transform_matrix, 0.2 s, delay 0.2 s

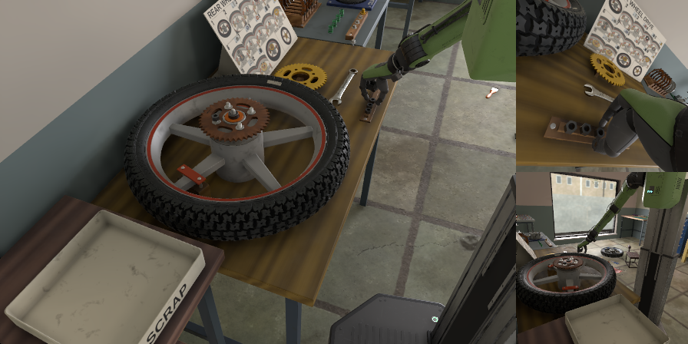R 205 -559 25, -4 -6 -100, 84 -55 0, 13, tips 14 27 124, 15 67 125, 6 44 73, -10 40 66. Base. Camera 272 550 777, 19 -69 -70, -97 -22 -6
matrix: 0.546 0.837 -0.041 0.205 0.834 -0.548 -0.062 -0.559 -0.074 -0.001 -0.997 0.025; gripper: 0.013; thumb: 0.014 0.027 0.124; index: 0.015 0.067 0.125; middle: 0.006 0.044 0.073; ring: -0.010 0.040 0.066
base: 0.000 0.000 0.000

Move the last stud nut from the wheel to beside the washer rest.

matrix: 0.564 0.821 -0.086 0.209 0.817 -0.570 -0.084 -0.554 -0.118 -0.023 -0.993 0.047; gripper: 0.007; thumb: 0.015 0.029 0.124; index: 0.015 0.064 0.125; middle: 0.006 0.044 0.074
